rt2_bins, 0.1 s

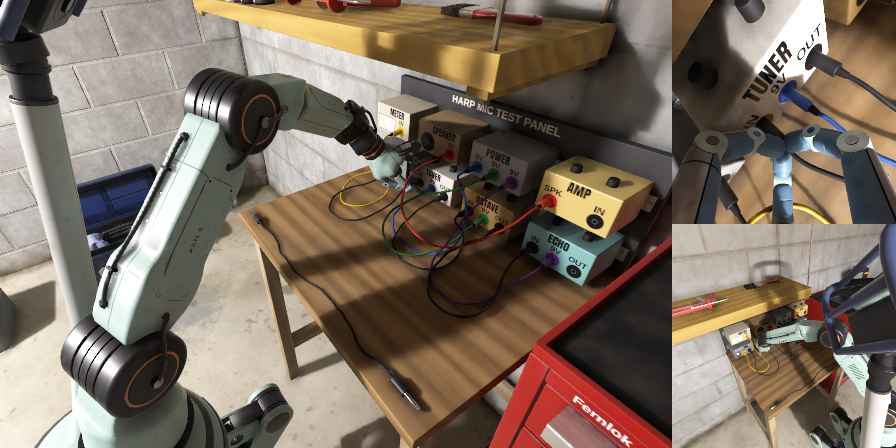R 675 177 34, 60 -22 -77, -80 -14 -59, 1, tips 0 -8 130, 9 3 134, -8 3 134. Base. Camera 96 -427 535, 40 70 -60, 84 -53 -6

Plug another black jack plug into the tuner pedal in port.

0 127 128 128 128 128 128 235 128 124 129 134 131 130 122 131 130 128 128 128
